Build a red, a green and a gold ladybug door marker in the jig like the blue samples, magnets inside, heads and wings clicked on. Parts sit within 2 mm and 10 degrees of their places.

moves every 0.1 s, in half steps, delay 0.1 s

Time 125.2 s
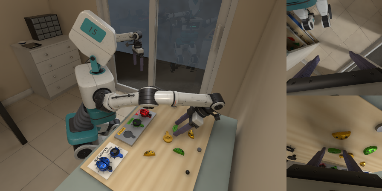C535 R544663401445582514475500403075e506600388 L486649565500600500456500590128e419600595

R500500500500500500496
hold
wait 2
R500500500500500500497
hold
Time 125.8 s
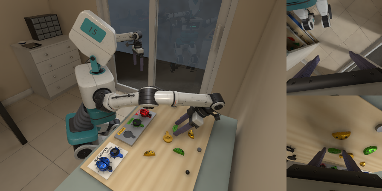C535 R544663401445582514475500403068e506600388 L486649565500600500456500590128e419600595

R500500500500500500497
hold
R500500500500500500497
hold
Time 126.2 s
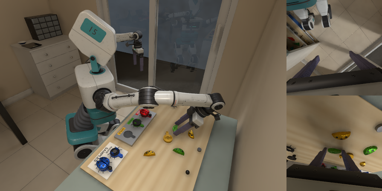C535 R544663401445582514475500403062e506600388 L486649565500600500456500590128e419600595

R500500500500500500497
hold
R500500500500500500497
hold
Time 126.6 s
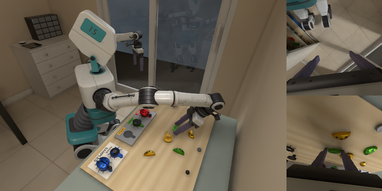C535 R544663401445582514475500403056e506600388 L486649565500600500456500590128e419600595

R500500500500500500497
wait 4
R500496500
R500490500
R502482500499500490500
R504478500496502480500
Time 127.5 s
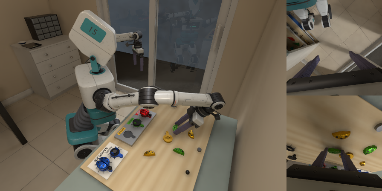C535 R544662401446583514475500403056e505599387 L486649565500600500456500590128e419600595

R506476502492506471500
R514478505489508465500
R521478508487508457500
R529480510485508453500
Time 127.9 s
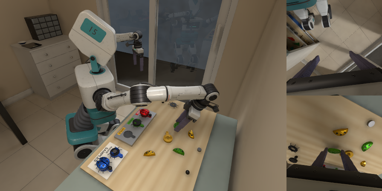C535 R546657402467594510471500404056e493590380 L486649565500600500456500590128e419600595

R537482513484508451500
R547484516482508448500
R553486520480510446500e455476491
R557490520478510444500e469488490
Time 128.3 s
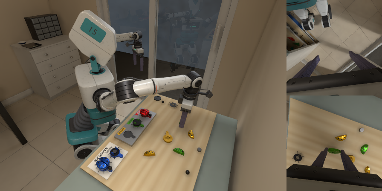C535 R555653405505600497465499406056e481583377 L486649565500600500456500590128e419600595

R561498521478510444500e485500489
R561500521476510444500e502508494
R557504518476510444500e514504505
R551510516476510448500e525502516
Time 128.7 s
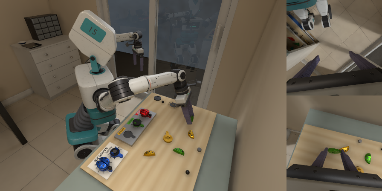C535 R568652409544587478457499410056e481584377 L486649565500600500456500590128e419600595

R541514513476508452500e539508521
R535516511477508454500e548518524
R525516508479508458500e554526524
R518518505481506462500e556532524
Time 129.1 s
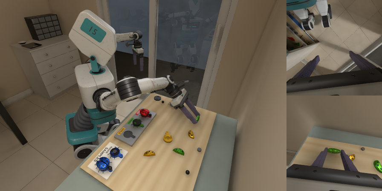C535 R576656412569561461451499413056e491587382 L486649565500600500456500590128e419600595

R512518503484506469500e548524528
R508520501488504477500e540522527
R504512500493502487500e525514514
hold
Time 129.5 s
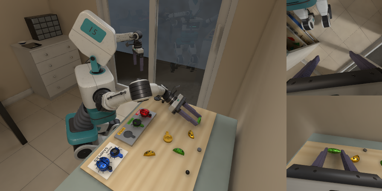C535 R578660413578541453448500415056e500592387 L486649565500600500456500590128e419600595

hold
R500502500500500500500
hold
hold
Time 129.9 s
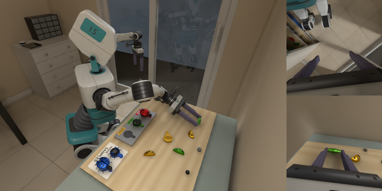C535 R578660413578540452448500415056e500592388 L486649565500600500456500590128e419600595

R498500500
R496502502
R492504503
R490504505
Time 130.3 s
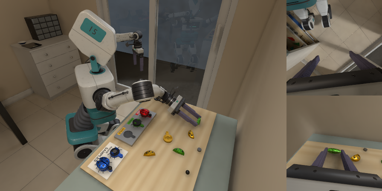C535 R577661413578540453448500415056e500592388 L486649565500600500456500590128e419600595

R487502507502500502500
R485504509504500506500
R485506509507500511496
R487506507511500517508
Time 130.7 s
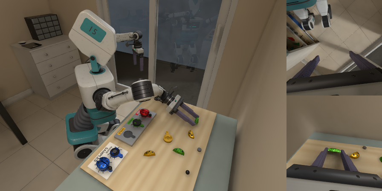C535 R574661415576545454448500415056e499591387 L486649565500600500456500590128e419600595

R492506503516500527500
R494506504521500538500
R494508504525500544500
R494508504529500546500
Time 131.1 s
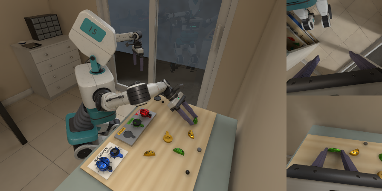C535 R573662416561569462448499415056e495592380 L485649565500600500456500590128e419600595

R494508502530500550500
R494508502532500551500
R496508502530500550500
R496508502528500548500
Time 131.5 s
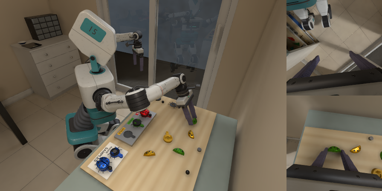C535 R571663417530594482448500415056e496596378 L486649565500600500456500590128e419600595

R496506504527500542500
R498504502521500536500
R500504500514500525500
R500504500509500515516
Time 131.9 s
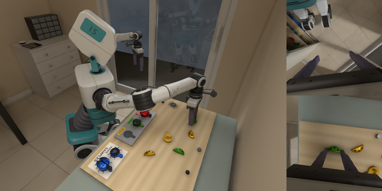C535 R571664417503600498448500415056e502599383 L486649565500600500456500590128e419600595

R500502500504500506500
hold
hold
hold
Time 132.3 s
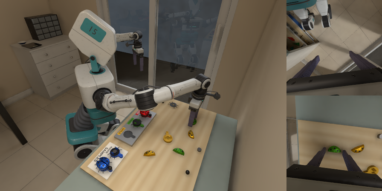C535 R571664417500600500448500415072e503600384 L486649565500600500456500590128e419600595

hold
R506500494500504500500
R513500491500508500500
R513500493500506500500
R506500496500504500500
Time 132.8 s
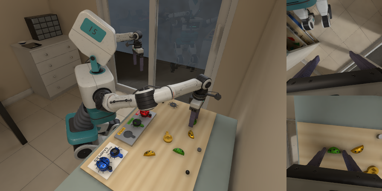C535 R573664416500600500445500417072e504600385 L486649565500600500456500590128e419600595

R502500498
hold
hold
R500500500500500500460
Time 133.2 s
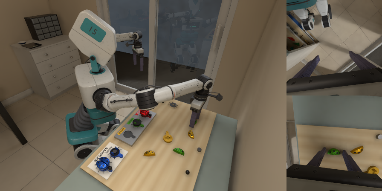C535 R573664416500600500444500417072e504600385 L486649565500600500456500590128e419600595

R500500500500500500460
R500500500500500500460
R500500500500500500460
R500500500500500500490
R500500500500500500490
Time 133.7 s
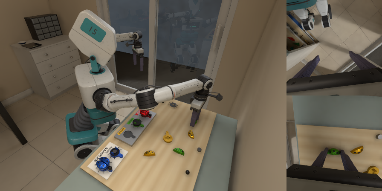C535 R573664416500600500444500417055e504600385 L486649565500600500456500590128e419600595

R500500500500500500490
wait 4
R500478500
R496452500500502500500e496490506
R478432498500514500500
R454428495500528500500
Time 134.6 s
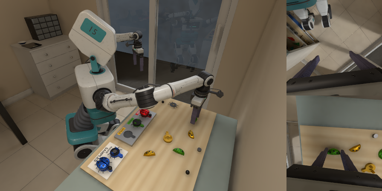C535 R571656415500600500440500420055e503597385 L486649565500600500456500590128e419600595

R424442492500540500500
R403464489500548500500
R395484488500554502500e441512429
R393494488500556504500e447526434
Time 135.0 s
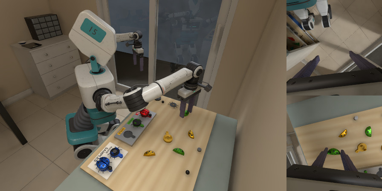C535 R552646413502600500416501445055e490596373 L486649565500600500456500590128e419600595

R395500488500558504500e444522444
R395502488500560502500e431504455
R395502488500562502500e416484466
R395500488502562504500e401468477
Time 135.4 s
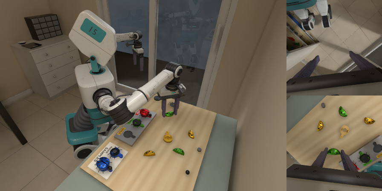C535 R529646411502600499401502487055e475598362 L486649565500600500456500590128e419600595

R395500488502560504500e391464486
R391500486500558502500e384470493
R389502486500556502500e384486493
R389504488502552502500
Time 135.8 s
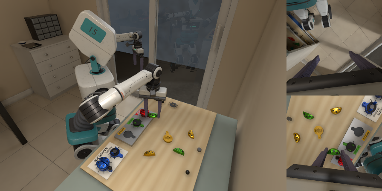C535 R506647408502600500405502530055e450592359 L486649565500600500456500590128e419600595

R399508488502540504500
R416512492500530504500
R450520494500518502500
R478526498500506502500
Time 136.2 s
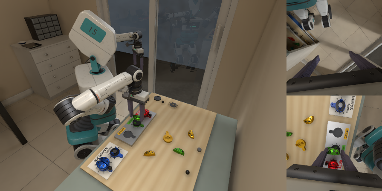C535 R489649406501600500414501552055e431595359 L485649565500600500456500590128e419600595

R494522500
R500512500
R502506500
hold
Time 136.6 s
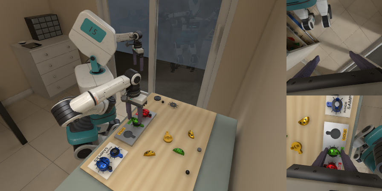C535 R488653406500600500414500552055e431596358 L486649565500600500456500590128e419600595

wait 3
R500502500
R500504502
R500506502
R500510500
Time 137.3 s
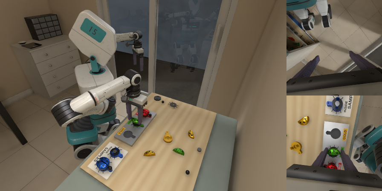C535 R488654406500600500414500552055e431596358 L486649565500600500456500590128e419600595

R500514500
R500514500
R500512500
R500508500
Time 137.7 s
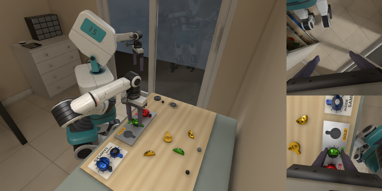C535 R488656406500600500414500552055e431597358 L486649565500600500456500590128e419600595

R500504500
hold
hold
R500504500500500500510
R500504500500500500507
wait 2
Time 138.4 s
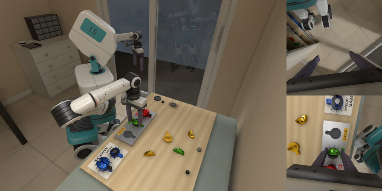C535 R488657406501600500414501552055e431597358 L486649565500600500456500590128e419600595

hold
R500500500
R500490500e504502498
R500476500
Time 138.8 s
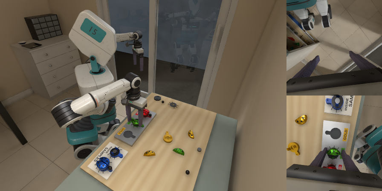C535 R488656406500600500414500552062e431597358 L486649565500600500456500590128e419600595

R498472498
R498482494500498500500
R497492488500496500460
R497498486500496500460
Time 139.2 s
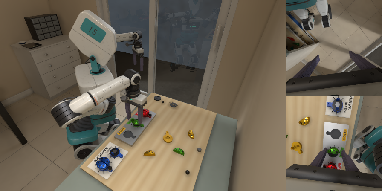C535 R488652405500600500414500550062e430598358 L486649565500600500456500590128e419600595

R497500488500496500460
R498502494500498502460
R500504498500500500468
R500506500
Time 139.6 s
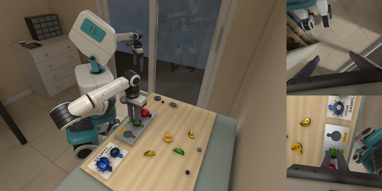C535 R487653403500600500413500549005e429599357 L486649565500600500456500590128e419600595

R500506500
R500508500
R500510500
hold
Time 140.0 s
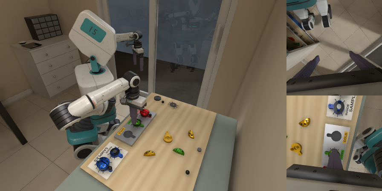C535 R487654403501600500413500549000e429599357 L486649565500600500456500590128e419600595

hold
R500510500
R500516500
R500522500
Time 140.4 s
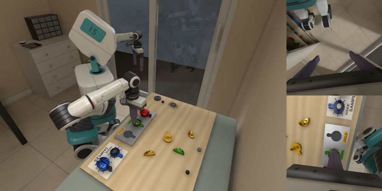C535 R487654403501600501413501549000e429600357 L485649565500600500456500590128e419600595

R500526500
hold
R500524500498498504500
R500514500
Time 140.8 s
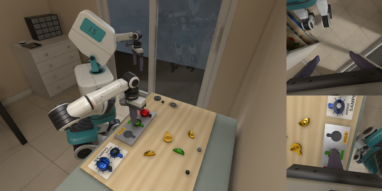C535 R487655403501600501413501549000e429600357 L485649565500600500456500590128e419600595

R500504502
R500502502
hold
hold
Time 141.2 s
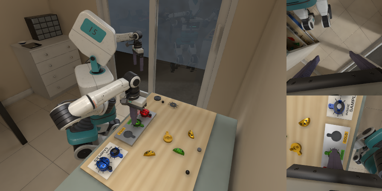C535 R487654403500600500413500549000e429599357 L486649565500600500456500590128e419600595

hold
R504480498500500500540
R513460493500500500540e512492501
R542462471500498500540
R576476452500496500540
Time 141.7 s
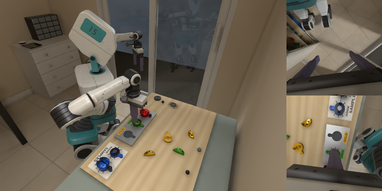C535 R490649402500600500413501549019e433598357 L485649565500600500456500590128e419600595

R597488439500496500540
R603496432500496500527
R608500430500494500500e564484507
R610502430498492500500e567482511
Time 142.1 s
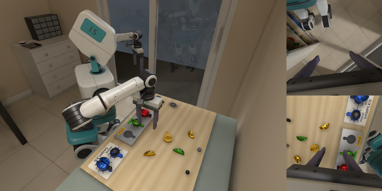C535 R510646389499600501411499546075e447596356 L486649565500600500456500590128e419600595

R610502430496494498500e578496508
R608508430498494498500
R595516439
R578524450498496496500
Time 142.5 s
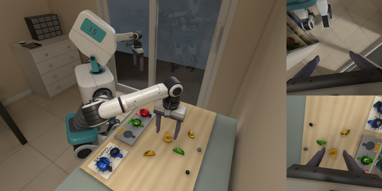C535 R533647374499600501409498541075e464597358 L486649565500600500456500590128e419600595

R553528466
R530530480
R515524493
R506516498
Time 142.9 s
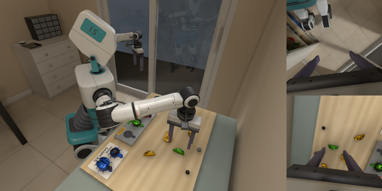C535 R543653367500600500408500540075e469600358 L486649565500600500456500590128e419600595

hold
R500502500
hold
hold
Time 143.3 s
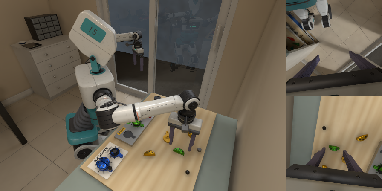C535 R543655367500600500408500540075e469600358 L486649565500600500456500590128e419600595

R500520500
R500540500
R500544500500498502500
R500536500500498500460
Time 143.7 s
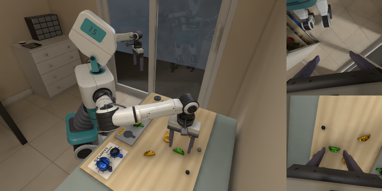C535 R543661367500600500408500540075e469602357 L486649565500600500456500590128e419600595

R498522500500500500460
R500510500500500500460
hold
R500500500500500500460
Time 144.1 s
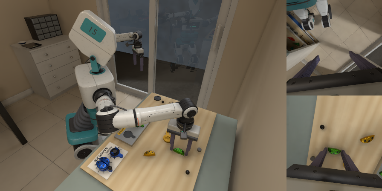C535 R543665367500600500408500539055e469603356 L486649565500600500456500590128e419600595

R500500500500500500490
R500500500500500500490
R500500500500500500490
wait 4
R500476500
R496452504
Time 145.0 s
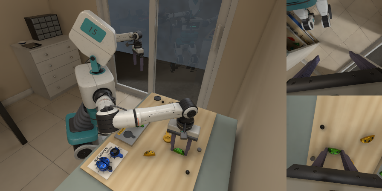C535 R543663367500600500408500539055e469603356 L486649565500600500456500590128e419600595

R481434517500502500500
R464428531e475472508
R440440554500504500500e458476503
R421462570500506500500
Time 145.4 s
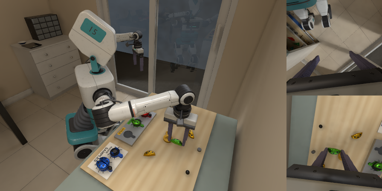C535 R535649374501600499409501541055e463597358 L486649565500600500456500590128e419600595

R410484578502506502500
R408496579502506502500
R408500579502506502500
R408500581502506502500
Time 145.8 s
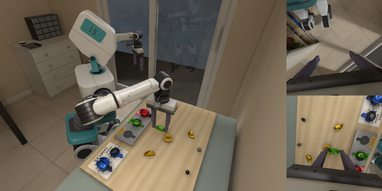C535 R516646391501600499411502545055e449593359 L486649565500600500456500590128e419600595

R408502581502506502500e453490507
R410504581
R420508572504504502500
R436512557
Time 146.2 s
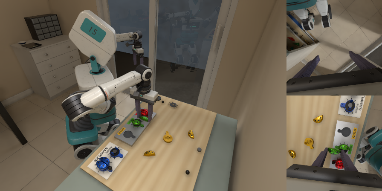C535 R497647408501600499413501548055e439590361 L486649565500600500456500590128e419600595

R461522535
R485528517
R496522506
R500512502
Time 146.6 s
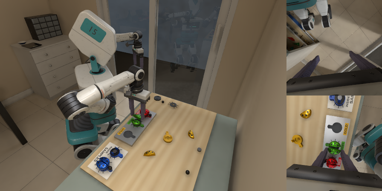C535 R491652412500600500413500549055e437590361 L486649565500600500456500590128e419600595

R500506500
hold
hold
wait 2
R502502500500502500500
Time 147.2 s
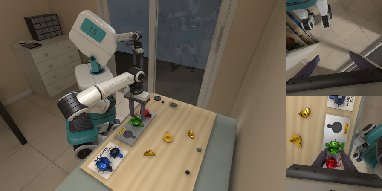C535 R491653412500600500413500549055e437591361 L486649565500600500456500590128e419600595

R502504500500504500500
R500508500
R500512500
R500514500
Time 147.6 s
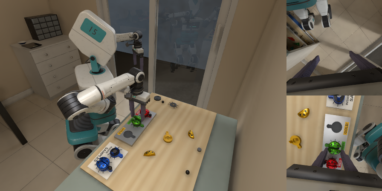C535 R492654413500600500414500550055e437590361 L486649565500600500456500590128e419600595

R500514500
R500512500
R500510500
hold
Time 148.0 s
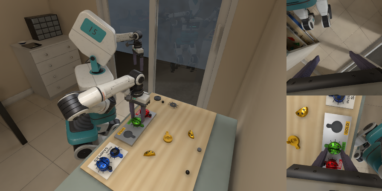C535 R492657412500600500414500550055e437591361 L486649565500600500456500590128e419600595

hold
R500504500500500500510
R500504500500500500507
hold
hold
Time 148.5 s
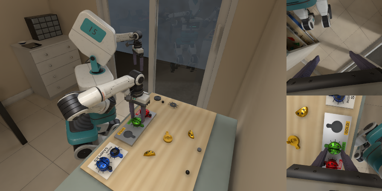C535 R492657413500600500414500550065e437591361 L486649565500600500456500590128e419600595

R500496500
R500482500
R500470500e502498502
R504476504
